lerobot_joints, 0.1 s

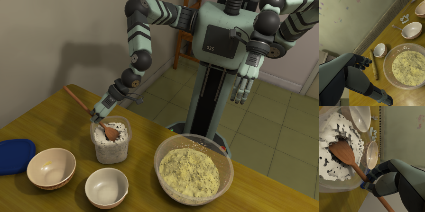R joints 115 22 44 79 61 18 -47, 629 -309 911, -3 -57 -82, 100 0 -4, 5, tips 13 32 103, 19 51 105, 5 50 104, -8 37 47. L joints 157 20 47 100 54 -22 -13, 519 127 1142, 0 0 -100, -100 0 0, 81, tips 13 10 103, 18 -89 104, 3 -89 105, -11 -90 102. Torso joints 688. Camera 1209 112 1605, -72 -23 -66, -39 92 10
{"right_j1.pos": 114.9, "right_j2.pos": 22.2, "right_j3.pos": 43.9, "right_j4.pos": 79.0, "right_j5.pos": 61.3, "right_j6.pos": 18.2, "right_j7.pos": -47.3, "right_grip.pos": 7, "right_thumb_x.pos": 12.7, "right_thumb_y.pos": 32.1, "right_thumb_z.pos": 103.2, "right_index_x.pos": 18.7, "right_index_y.pos": 50.7, "right_index_z.pos": 104.5, "right_middle_x.pos": 5.2, "right_middle_y.pos": 49.7, "right_middle_z.pos": 104.4, "right_ring_x.pos": -8.4, "right_ring_y.pos": 36.6, "right_ring_z.pos": 47.2, "left_j1.pos": 157.1, "left_j2.pos": 19.5, "left_j3.pos": 47.2, "left_j4.pos": 100.5, "left_j5.pos": 54.1, "left_j6.pos": -22.2, "left_j7.pos": -12.7, "left_grip.pos": 100, "left_thumb_x.pos": 12.6, "left_thumb_y.pos": 10.3, "left_thumb_z.pos": 103.3, "left_index_x.pos": 17.8, "left_index_y.pos": -89.0, "left_index_z.pos": 104.3, "left_middle_x.pos": 3.4, "left_middle_y.pos": -89.5, "left_middle_z.pos": 105.3, "left_ring_x.pos": -10.6, "left_ring_y.pos": -90.1, "left_ring_z.pos": 102.1, "t1.pos": 688.3}

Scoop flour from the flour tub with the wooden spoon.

{"right_j1.pos": 114.9, "right_j2.pos": 25.6, "right_j3.pos": 45.7, "right_j4.pos": 80.1, "right_j5.pos": 58.4, "right_j6.pos": 17.0, "right_j7.pos": -47.6, "right_grip.pos": 0, "right_thumb_x.pos": 13.5, "right_thumb_y.pos": 52.2, "right_thumb_z.pos": 94.2, "right_index_x.pos": 17.7, "right_index_y.pos": 41.6, "right_index_z.pos": 101.3, "right_middle_x.pos": 4.4, "right_middle_y.pos": 37.7, "right_middle_z.pos": 98.4, "right_ring_x.pos": -8.4, "right_ring_y.pos": 36.6, "right_ring_z.pos": 47.2, "left_j1.pos": 157.0, "left_j2.pos": 19.6, "left_j3.pos": 47.2, "left_j4.pos": 100.5, "left_j5.pos": 54.1, "left_j6.pos": -22.2, "left_j7.pos": -12.7, "left_grip.pos": 100, "left_thumb_x.pos": 12.6, "left_thumb_y.pos": 10.3, "left_thumb_z.pos": 103.3, "left_index_x.pos": 17.8, "left_index_y.pos": -89.0, "left_index_z.pos": 104.3, "left_middle_x.pos": 3.4, "left_middle_y.pos": -89.5, "left_middle_z.pos": 105.3, "left_ring_x.pos": -10.6, "left_ring_y.pos": -90.1, "left_ring_z.pos": 102.1, "t1.pos": 688.5}
